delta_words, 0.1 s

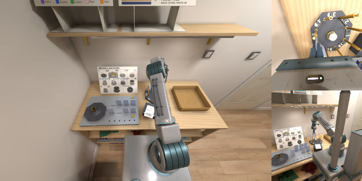R 214 661 718, 1 100 0, 2 0 -100, 2. Base. Head -1 49. Camera 811, 0 75 66, 100 0 0

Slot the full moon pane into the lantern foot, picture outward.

R down 21 tipaway 0 close 2 B500500500 E500500
